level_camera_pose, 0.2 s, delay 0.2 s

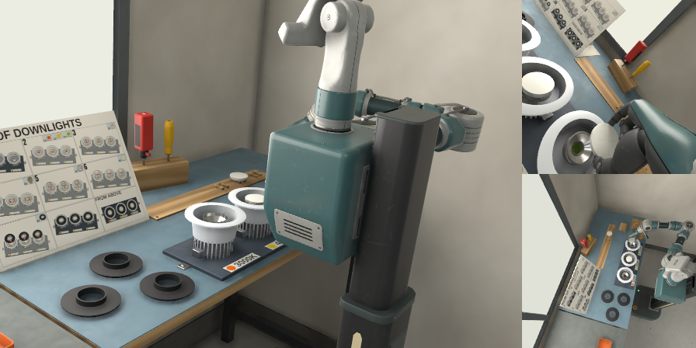R 129 518 1588, 1 100 2, -96 1 28, 35, tips 15 13 124, 15 80 125, 7 45 63, -10 42 56, -22 42 51. Base. Camera 664, 3 33 94, 100 -9 0
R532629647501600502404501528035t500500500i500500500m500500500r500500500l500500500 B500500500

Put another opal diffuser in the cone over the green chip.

R534638642501600500403501525019t500515498i501485498
